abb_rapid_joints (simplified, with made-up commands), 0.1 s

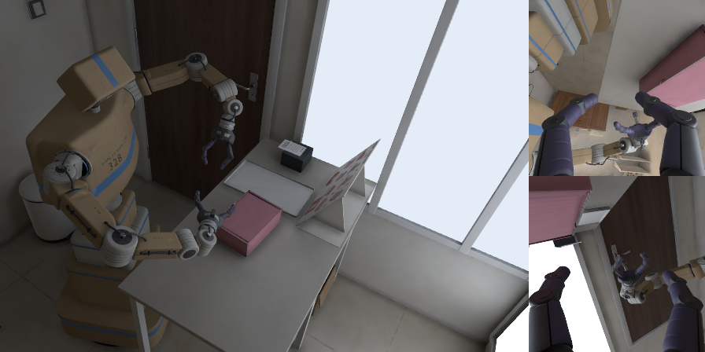R joints 80 39 -97 76 -7 53 -7, 474 -73 163, -5 99 -16, -96 0 28, 125, tips 0 -71 146, 0 70 147. L joints 111 31 -105 85 -55 44 -24, 429 110 180, -16 -60 -79, 99 -8 -14, 49, tips 0 33 146, 0 -33 147. Torso joints 421. Base. Camera 691 -1168 1297, -3 75 -66, 99 13 10
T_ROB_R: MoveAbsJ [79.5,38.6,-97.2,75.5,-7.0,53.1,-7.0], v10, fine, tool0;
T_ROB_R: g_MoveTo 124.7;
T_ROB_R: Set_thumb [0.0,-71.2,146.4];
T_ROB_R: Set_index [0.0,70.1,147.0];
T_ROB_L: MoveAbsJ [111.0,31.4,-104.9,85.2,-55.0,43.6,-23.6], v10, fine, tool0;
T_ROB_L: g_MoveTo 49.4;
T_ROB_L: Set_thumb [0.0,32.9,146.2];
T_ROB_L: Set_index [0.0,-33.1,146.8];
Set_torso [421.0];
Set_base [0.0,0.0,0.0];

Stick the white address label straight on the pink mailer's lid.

T_ROB_R: MoveAbsJ [82.1,39.9,-98.2,77.8,-9.2,47.9,-6.2], v150, fine, tool0;
T_ROB_R: g_MoveTo 118.8;
T_ROB_R: Set_thumb [0.0,-67.2,146.4];
T_ROB_R: Set_index [0.0,66.1,147.0];
T_ROB_L: MoveAbsJ [108.1,41.5,-99.9,91.5,-54.0,34.6,-11.5], v500, fine, tool0;
T_ROB_L: g_MoveTo 37.2;
T_ROB_L: Set_thumb [0.0,29.9,145.2];
T_ROB_L: Set_index [0.0,-28.1,145.8];
